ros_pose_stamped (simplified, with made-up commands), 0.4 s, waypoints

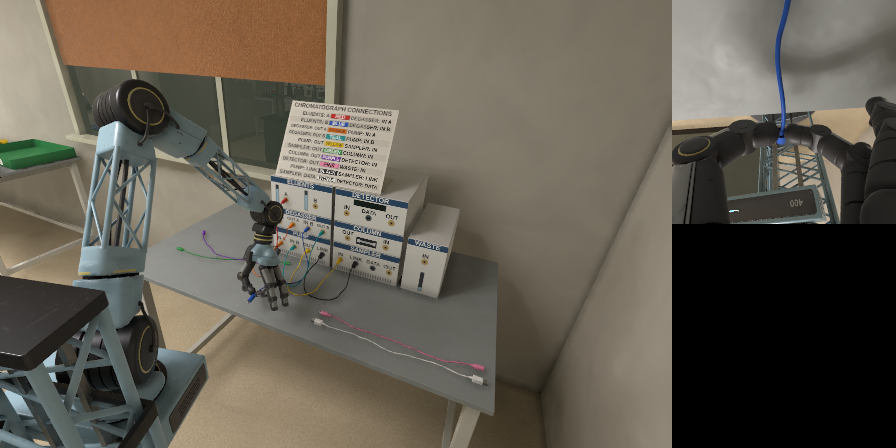R 488 -117 61, -39 5 -92, -33 -94 9, 5, tips 0 -17 158, 30 99 175, 0 11 159, -30 101 174. Base. Camera -340 -492 774, 88 13 -45, 16 -99 4
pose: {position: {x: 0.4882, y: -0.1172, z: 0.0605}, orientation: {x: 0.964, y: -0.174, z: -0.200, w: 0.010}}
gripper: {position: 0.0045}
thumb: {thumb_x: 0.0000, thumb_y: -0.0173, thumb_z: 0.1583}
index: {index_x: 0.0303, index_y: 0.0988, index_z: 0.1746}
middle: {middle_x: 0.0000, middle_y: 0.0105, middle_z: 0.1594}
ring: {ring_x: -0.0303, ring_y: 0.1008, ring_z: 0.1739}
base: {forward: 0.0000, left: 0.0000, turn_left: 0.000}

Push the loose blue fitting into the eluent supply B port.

pose: {position: {x: 0.5004, y: -0.1318, z: 0.1280}, orientation: {x: 0.979, y: -0.014, z: -0.200, w: 0.046}}
gripper: {position: 0.0000}
thumb: {thumb_x: 0.0000, thumb_y: -0.0063, thumb_z: 0.1514}
index: {index_x: 0.0303, index_y: 0.0947, index_z: 0.1760}
middle: {middle_x: 0.0000, middle_y: -0.0044, middle_z: 0.1504}
ring: {ring_x: -0.0303, ring_y: 0.0977, ring_z: 0.1749}
